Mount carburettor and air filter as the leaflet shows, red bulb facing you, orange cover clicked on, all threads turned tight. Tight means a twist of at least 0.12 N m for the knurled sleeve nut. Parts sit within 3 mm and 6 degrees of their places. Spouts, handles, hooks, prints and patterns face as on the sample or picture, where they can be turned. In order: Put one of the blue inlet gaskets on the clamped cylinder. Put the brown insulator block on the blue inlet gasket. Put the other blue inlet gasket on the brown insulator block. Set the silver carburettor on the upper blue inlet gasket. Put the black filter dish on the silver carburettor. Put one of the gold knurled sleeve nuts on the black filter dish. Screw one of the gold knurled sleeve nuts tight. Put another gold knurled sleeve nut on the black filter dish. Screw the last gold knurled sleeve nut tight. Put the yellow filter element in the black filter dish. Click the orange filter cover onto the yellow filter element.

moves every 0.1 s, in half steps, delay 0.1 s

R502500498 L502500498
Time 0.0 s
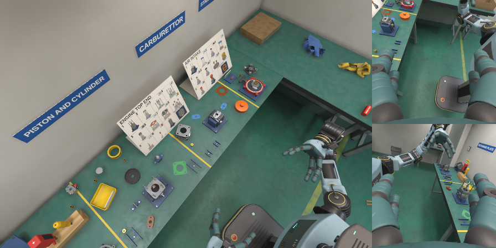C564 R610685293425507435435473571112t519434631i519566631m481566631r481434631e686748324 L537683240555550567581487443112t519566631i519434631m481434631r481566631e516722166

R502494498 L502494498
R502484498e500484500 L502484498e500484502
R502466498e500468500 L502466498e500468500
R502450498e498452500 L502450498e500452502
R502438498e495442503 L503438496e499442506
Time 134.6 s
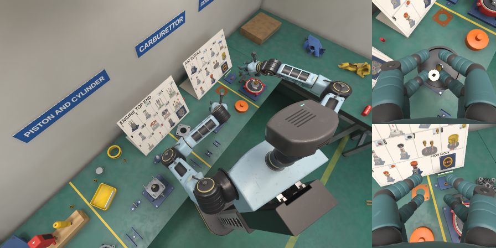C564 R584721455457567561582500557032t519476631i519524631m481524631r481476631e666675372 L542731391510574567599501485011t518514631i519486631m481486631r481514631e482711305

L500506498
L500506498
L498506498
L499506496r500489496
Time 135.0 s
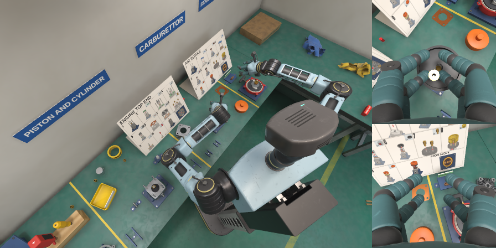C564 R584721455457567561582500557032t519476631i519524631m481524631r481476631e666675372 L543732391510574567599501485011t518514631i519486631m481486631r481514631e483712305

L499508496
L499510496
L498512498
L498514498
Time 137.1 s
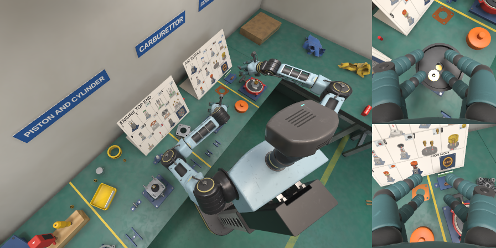C564 R584721455457567561582500557032t519476631i519524631m481524631r481476631e666675372 L543734391510574567599501485029t519523631i519477631m481479630r481521631e483712304

hold
L499490496496502499500
L499482496489500502500
L497482493479500504500
L498486489469500504500
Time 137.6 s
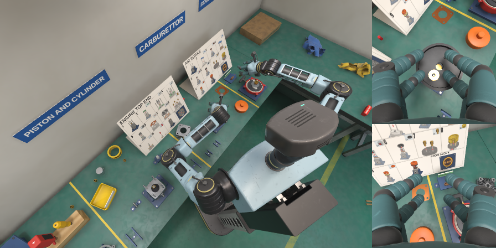C564 R584721455457567561582500557032t519476631i519524631m481524631r481476631e666675372 L542733391510576565599500485029t519523631i519477631m481478631r481522631e483711305

L499490487460500504500
L500492488456500505500
L499494487456500505500
L499496485456500505500
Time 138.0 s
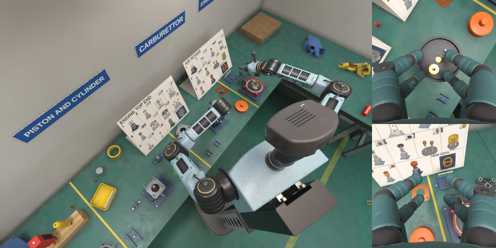C564 R584721455457567561582500557032t519476631i519524631m481524631r481476631e666675372 L542732389507588547599500485029t519523631i519477631m481478631r481522631e486706312

L497498485454500507500
L499500487454500507500
L499504487454500507500e537452540
L499506487456500505500e533448538
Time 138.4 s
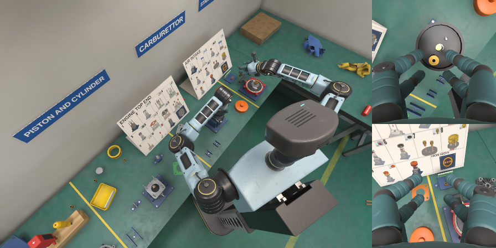C564 R584721455457567561582500557032t519476631i519524631m481524631r481476631e666675372 L542732387504598521599499485029t518523631i519477631m481478631r481522631e492700319

L499506487460500506500e530446533
L498506489466500505500i500501500e531452529
L498512491474500505500t500496499i500506499m500505499r500495499e527466520
L497518493483500503500t500498500i500502500m500502500r500498500e520480512
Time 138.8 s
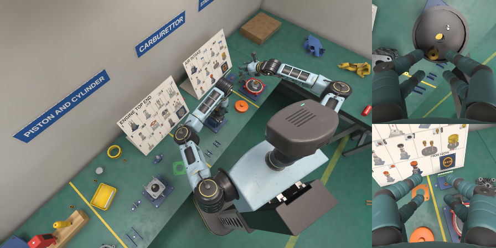C564 R584721455457567561582500557032t519476631i519524631m481524631r481476631e666675372 L542733385500600498599499485029t518523631i519477631m481478631r481522631e498692325

L497516493t500497499i500505499m500505499r500495499e509490506
Lt500501500i500500501m500499500r500501500
Lt500500501i500499500m500499500r500501500
Lt500500501m500499501r500501501
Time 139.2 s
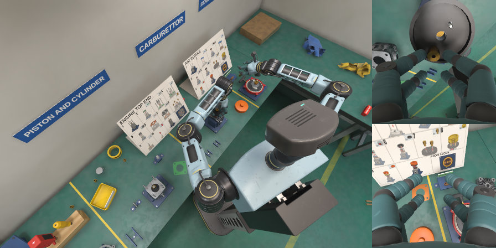C564 R584721455457567561582500557032t519476631i519524631m481524631r481476631e666675372 L541736384499599488599499485022t519520630i519482631m481481630r481519630e500689326

Li500499500
Lt500494499i500505500m500504500r500496500
L500500498t500494500i500505500m500505500r500495500
L500500498500502502500t500495500i500505500m500505500r500495500e505488505
L498500500500522502500t500496500i500505500m500505500r500495500e505480507
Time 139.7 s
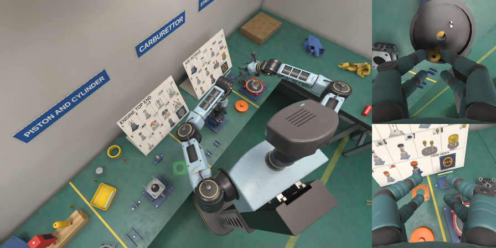C564 R584721455457567561582500557032t519476631i519524631m481524631r481476631e666675372 L541736384499599488599499485016t518516631i519483631m481483631r481517631e500689326

L494500501500550500500t500499500i500501500m500501500r500499500
L487500501500588500500t500492497i500512495m500511496r500489496
L485498505500618500500t500485493i500524488m500521489r500479489
L486498509502634500500t500480490i500531482m500527484r500473484
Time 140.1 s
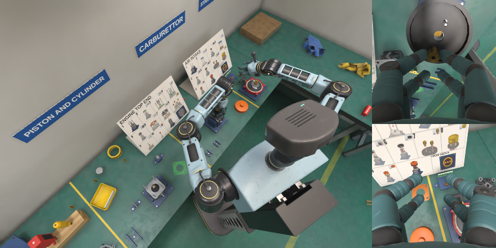C564 R584721455457567561582500557032t519476631i519524631m481524631r481476631e666675372 L541736384495599488591500460013t519514631i519485631m481488630r481512630e500686327

L487498514500640500500t500481490m500520487r500480487
L490498516500642500500t500480490i500531483m500520488r500480488
L494496517500640500500t500485493i500524488m500515491r500484491
L499498516500620498500t500495498i500508497m500505498r500495498
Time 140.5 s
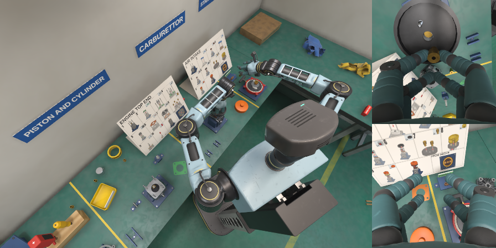C564 R584721455457567561582500557032t519476631i519524631m481524631r481476631e666675372 L538737387488599496532500405010t518512630i519486630m481495627r481505627e498682328

L500498510500588500500t500501500i500499500m500499500r500501500
L500498502500532500500t500503500i500496500m500497500r500503500e502504500
L499498494500476500500t500504500i500495500m500495500r500505500
L499498485500424498500t500506500i500493500m500491502r500509502
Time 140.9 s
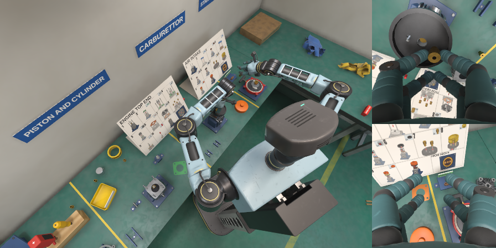C564 R584721455457567561582500557032t519476631i519524631m481524631r481476631e666675372 L538736389488599503476500403013t518515631i519485631m481493628r481507628e497680328

L500498482500388500500i500496500m500490502r500510502
L503498478500370500500m500491502r500509502
L506500479500364500500m500494502r500506502
L512500480500364500500
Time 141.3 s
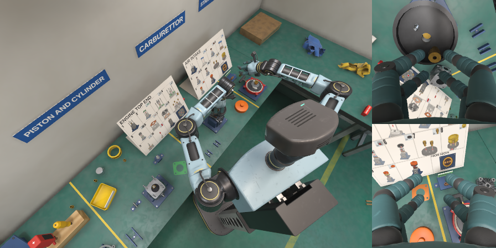C564 R584721455457567561582500557032t519476631i519524631m481524631r481476631e666675372 L538736387488599496532500405026t518521631i519479631m481483629r481517630e498682328

L514500482500364500500m500498501r500502501e511522498
L515498487500362500500e511524498
L517498489500362502500r500501500e509524496
L518498493500362502500m500499500
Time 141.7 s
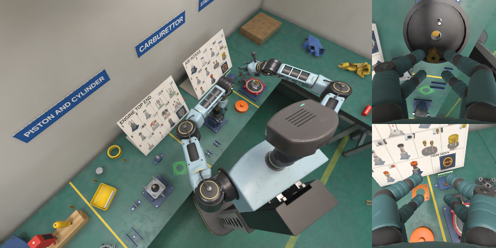C564 R584721455457567561582500557032t519476631i519524631m481524631r481476631e666675372 L541736384496599489592500460026t518521631i519479631m481480631r481520631e499686327

L519500498500364500500
L518500504500364500500
L515498507500362500500
L514498509500362500500e504524493
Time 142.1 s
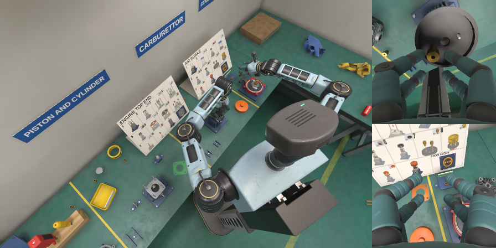C564 R584721455457567561582500557032t519476631i519524631m481524631r481476631e666675372 L544736384504599488595500532026t518521631i519479631m481479631r481521631e500689326

L510498510500362500500
L507500514500362500500
L503500515500362500500
L501500516500364500500
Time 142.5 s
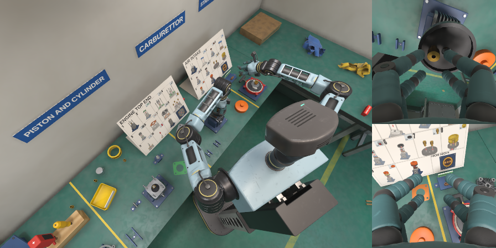C564 R584721455457567561582500557032t519476631i519524631m481524631r481476631e666675372 L546736387512599496530500595026t518521631i519479631m481479631r481521631e499693325

L497498516500364500500t500495500i500505500m500505500r500495500e510522492
L493498515500364500500t500490500i500509500m500509500
L489498512500366500500t500496500i500504500m500504500
L488500508500386500500t500495500i500504500m500505500r500495500e502504498
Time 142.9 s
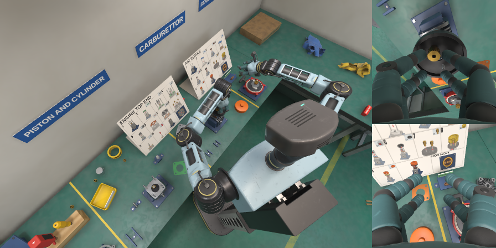C564 R584721455457567561582500557032t519476631i519524631m481524631r481476631e666675372 L546736391511599506449501586017t518517631i519483631m481483631r481518631e500697323

L489500504502416500500t500501500i500499500m500504500e498496502
L494498499502470500500t500499500i500501500m500501500r500499500
L501498494500522500500t500492496i500512495m500510495r500490495
L508498489500572500500t500484493i500524489m500521489r500479489
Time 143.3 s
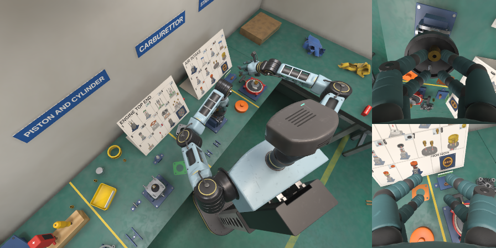C564 R584721455457567561582500557032t519476631i519524631m481524631r481476631e666675372 L544736392506599511412500548015t518516631i519484631m481487631r481514631e500697323

L511498486500606500500t500479490i500530483m500527484r500473484
L510498482500626500500m500520488r500480488
L506498479500632500500i500529483m500520488r500480488
L503496478500632500500
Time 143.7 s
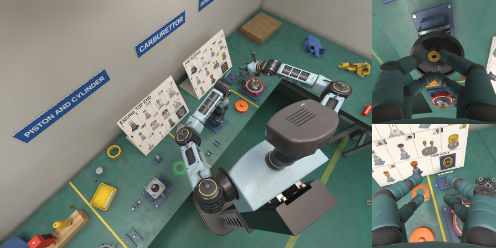C564 R584721455457567561582500557032t519476631i519524631m481524631r481476631e666675372 L546737391510599506450500587010t518513630i519487630m481495627r481506627e499695324

L499496477500632500500e504484509
L496498479500632500500
L492498480500632500500
L488496481500632500500
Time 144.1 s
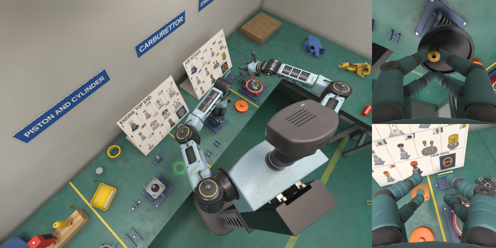C564 R584721455457567561582500557032t519476631i519524631m481524631r481476631e666675372 L547737387512599498518500598010t518513630i519487630m481496627r481506627e498692325

L487496485500630500500t500486493i500523488m500515491r500484491
L486496489500612500500t500495498i500508497m500505497r500495497
L489498492500586500500t500501500i500499500m500499500r500501500
L493498494500552500500t500503500i500497500m500497500r500503500
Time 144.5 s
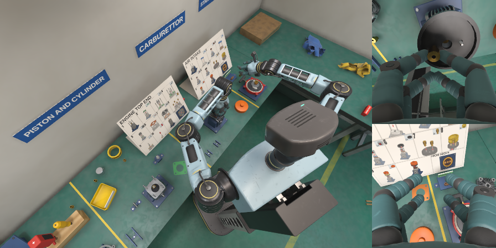C564 R584721455457567561582500557032t519476631i519524631m481524631r481476631e666675372 L545736384506599489587501549011t518513630i519486631m481495627r481506627e499688326

Lt500505500i500496500m500495500r500505500
Lt500507501i500495500m500490502r500508502
Lt500505501i500495500m500489503r500509503
Li500498500m500491503r500508503
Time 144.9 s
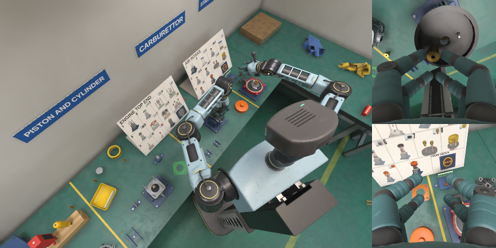C564 R584721455457567561582500557032t519476631i519524631m481524631r481476631e666675372 L544736384503599488596501529018t518517630i519482631m481491628r481510628e499687327

L498498498502496498500i500499500m500494502r500506502
L500498498502478498500m500496501r500504501
L504498499500452500500
L510498502500418500500e507516497
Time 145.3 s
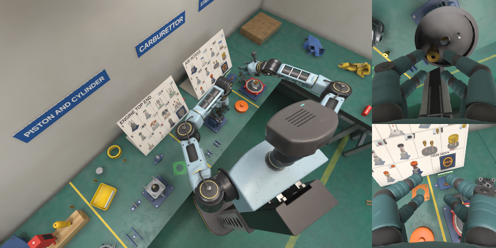C564 R584721455457567561582500557032t519476631i519524631m481524631r481476631e666675372 L544736384504599489595500532025t518521631i519479631m481481631r481519631e499687327

L513500507500392500500
L512500511500376500500r500501500
L510500512500370500500
L505498513500368500500
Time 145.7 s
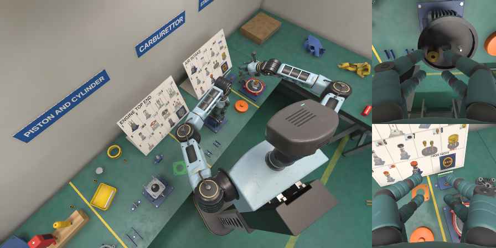C564 R584721455457567561582500557032t519476631i519524631m481524631r481476631e666675372 L546736386509599492561500579025t518521631i519479631m481479631r481520631e499690326

L503498515500366500500
L499498514500366500500e504522493
L495500515500368500500t500495500i500505500m500505500r500495500e508522493
L491500512500368500500e509522494
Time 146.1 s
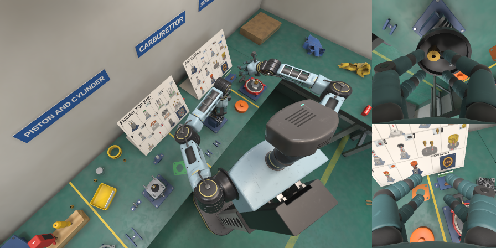C564 R584721455457567561582500557032t519476631i519524631m481524631r481476631e666675372 L547736389512599501485500599025t518521631i519479631m481479631r481521631e498693325

L489498512502372500500t500495500i500505500m500505500
L488498508502390500500t500495500i500505500m500505500r500495500
L491498504500418500500t500499500i500505500m500505500r500495500
L496500499500472500500t500499500i500501500m500501500r500499500
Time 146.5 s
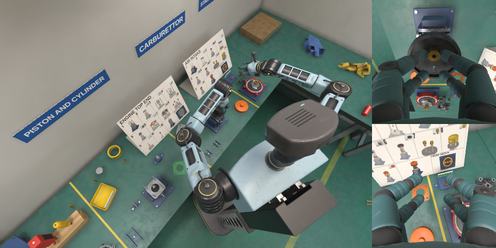C564 R584721455457567561582500557032t519476631i519524631m481524631r481476631e666675372 L545736392508599509426500567016t518516631i519484631m481484631r481516631e500696323

L503500495500528500500t500491496i500512495m500511495r500490495
L508500489500580500500t500483492i500522489m500521489r500479489
L512498484500616500500t500479489i500529483m500527484r500473484
L510498480500634500500m500520487r500480488
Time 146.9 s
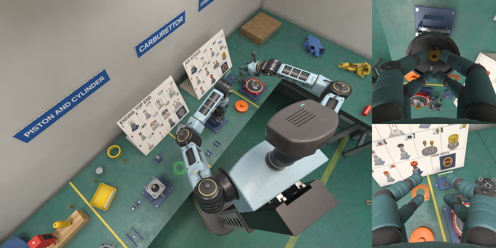C564 R584721455457567561582500557032t519476631i519524631m481524631r481476631e666675372 L545737392508599509423500564011t518513630i519487631m481494628r481507628e499696324

L507496477500640498500i500529483m500520487r500480488
L501496476500642498500m500520488e503484507
L497496477500642500500
L492498478500642500500
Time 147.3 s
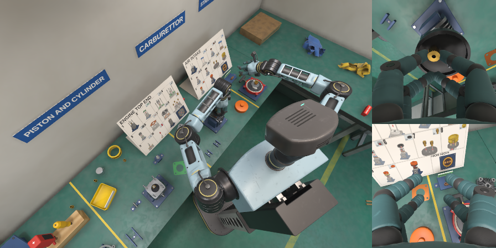C564 R584721455457567561582500557032t519476631i519524631m481524631r481476631e666675372 L547737389512599501485500599010t518513630i519487630m481495627r481506627e498693325

L490498480500642500500
L485496483500642500500
L482496486502644500500
L480496490502644500500
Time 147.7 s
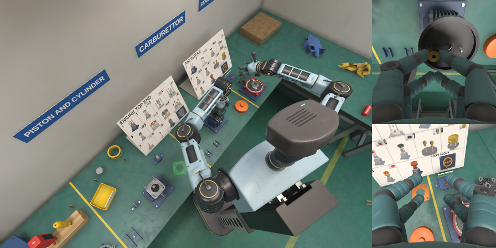C564 R584721455457567561582500557032t519476631i519524631m481524631r481476631e666675372 L545737385508599490573501568009t518512630i519487630m481495627r481506627e499689326

L479496494500644500500e507482508
L480496500500642500500
L481496504500638500500t500485494i500523488m500515491r500485492
L485496505500618500500t500495499i500508497m500505498r500495498
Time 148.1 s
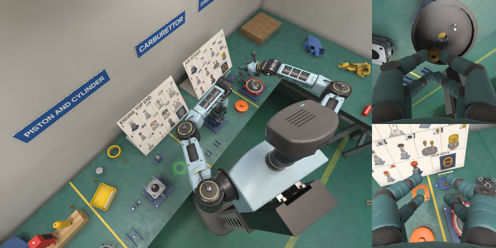C564 R584721455457567561582500557032t519476631i519524631m481524631r481476631e666675372 L542737384498599488599500488009t518513630i519487630m481495627r481506627e499686327

L489496506500592500500t500501500i500499500m500499500r500501500
L495498503500556500500t500503499i500497500m500497500r500503500
L498498502t500505500i500495500m500495500r500505500
Lt500507500i500494500m500490502r500509502
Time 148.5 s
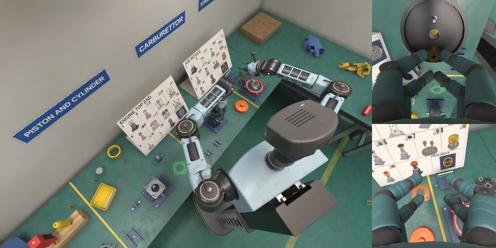C564 R584721455457567561582500557032t519476631i519524631m481524631r481476631e666675372 L539736385492599490575500434014t518515630i519484631m481493628r481508628e499683328

Lt500504501m500489503r500510503
Li500498500m500491502r500508502
Lm500494501r500506501
Lm500496501
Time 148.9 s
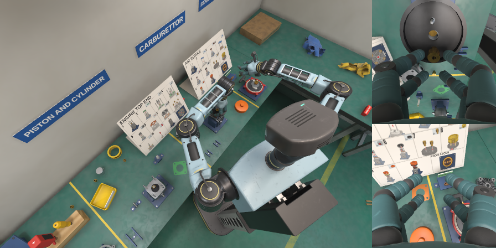C564 R584721455457567561582500557032t519476631i519524631m481524631r481476631e666675372 L539736385491599491573500431025t518520631i519479631m481483630r481517630e499683328

L501498496500488500500t500501500r500502501
L504498493500464500500
L508498491502430498500
L512500490502396500500
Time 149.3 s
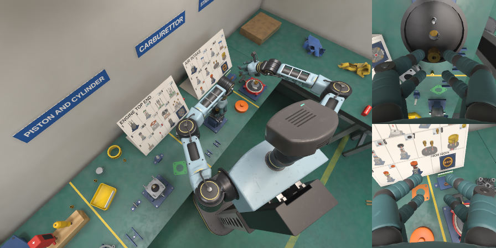C564 R584721455457567561582500557032t519476631i519524631m481524631r481476631e666675372 L540736385492599490578500437026t518521631i519479631m481479631r481521631e499683328

L516498491500374500500e505520495
L520500494500362500500e507524495
L519498498500358500500e503524495
L518500502500358500500e501522494
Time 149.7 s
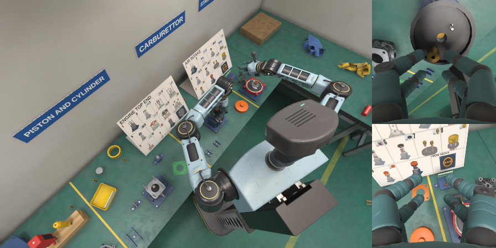C564 R584721455457567561582500557032t519476631i519524631m481524631r481476631e666675372 L542736384500599488600500502026t518521631i519479631m481479631r481521631e499686327

L515498507500358500500e499520494
L514500511500358500500e501520494
L512498513500358500500e501520494
L507498516500358500500e500520492
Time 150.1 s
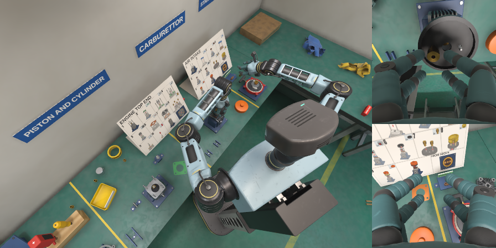C564 R584721455457567561582500557032t519476631i519524631m481524631r481476631e666675372 L546736386509599492563500578026t518521631i519479631m481479631r481521631e499690326

L503498517500358500500e502520492
L499500516500358500500
L495500515500358500500t500490500i500505500m500505500r500495500
L489498514502358500500
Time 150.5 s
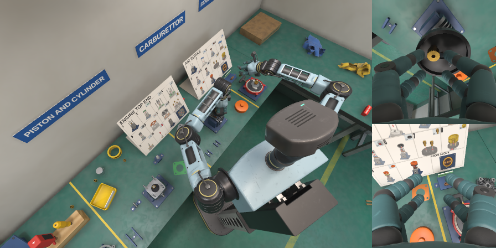C564 R584721455457567561582500557032t519476631i519524631m481524631r481476631e666675372 L547736389512599502482501598026t518521631i519479631m481479631r481521631e499693324

L487498512502370500500t500495500i500505500m500505500r500495500
L489498506500394500500t501500500i500505500m500505500r500495500
Li500505500m500505500r500495500
L499498496500496500500t500494498i500506498m500506498r500494498
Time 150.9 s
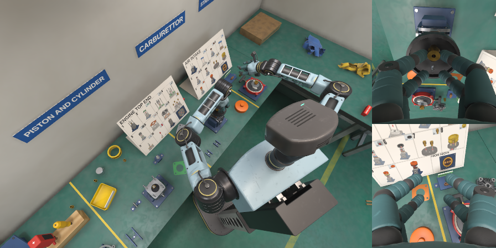C564 R584721455457567561582500557032t519476631i519524631m481524631r481476631e666675372 L545736392508599509422500562015t518515632i519484631m481484631r481516631e499696324

L506500491500552500500t500486494i500516492m500516492r500484492
L509500488500596500500t500479489i500526485m500525485r500475485e501492504
L512498484500622500500t500478489i500528484m500523486r500477486
L510496480500632498500i500528484
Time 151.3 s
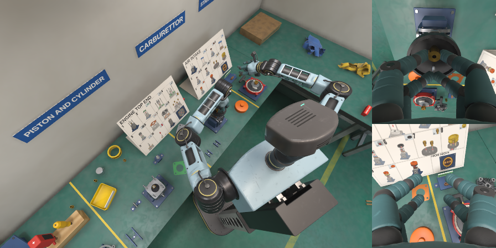C564 R584721455457567561582500557032t519476631i519524631m481524631r481476631e666675372 L545737392508599508429500570010t519513630i519487630m481495627r481506628e499695324

L507496477500636498500i500529483
L501498476500638500500
L497498477502638500500
L492496478502638500500
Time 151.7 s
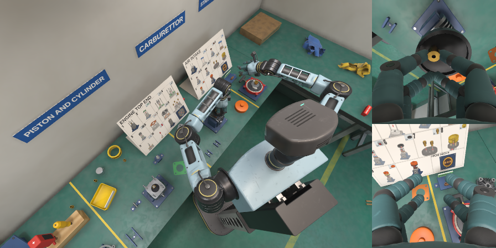C564 R584721455457567561582500557032t519476631i519524631m481524631r481476631e666675372 L547737388512599499502501600009t519512630i519487630m481495627r481505627e498692325

L490496481500636500500e509482508
L485496483500636500500
L484498487500638500500
L482496490500638500500
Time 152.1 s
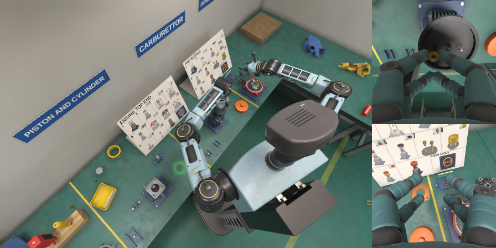C564 R584721455457567561582500557032t519476631i519524631m481524631r481476631e666675372 L545737385508599491576500566009t519512630i519486630m481495627r481505627e499689326

L481496494500638500500
L480496498500638500500
L481498504500638500500
L482496507500638500500
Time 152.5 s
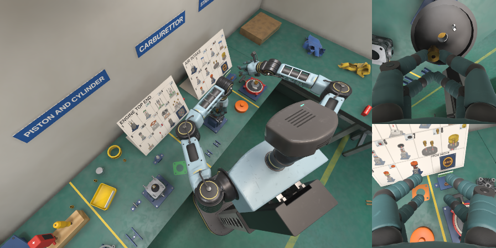C564 R584721455457567561582500557032t519476631i519524631m481524631r481476631e666675372 L542737384499599487600500498009t519512630i519486630m481495627r481505627e499685327

L483496511500638498500
L487496514500638498500e498490502
L490496516500636498500
L496496518502636500500
